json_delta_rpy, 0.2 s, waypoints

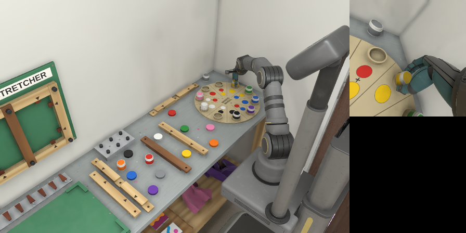R 508 -392 28, 0 0 -100, 64 -77 0, 40, tips 12 13 105, 18 66 106, 3 65 105. Base. Camera -224 878 1019, 52 -55 -65, -74 -68 -1

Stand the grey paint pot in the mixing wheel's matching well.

{"arm": {"position": {"x": -0.4, "y": -0.3, "z": 0.3}, "grip": 0.56, "thumb": {"thumb_x": 0.1, "thumb_y": -2.7, "thumb_z": 0.0}, "index": {"index_x": 0.0, "index_y": 3.0, "index_z": -0.1}, "middle": {"middle_x": 0.1, "middle_y": 2.4, "middle_z": -0.1}}, "base": {"forward": -0.6, "left": -1.0, "turn_left": 0.0}}
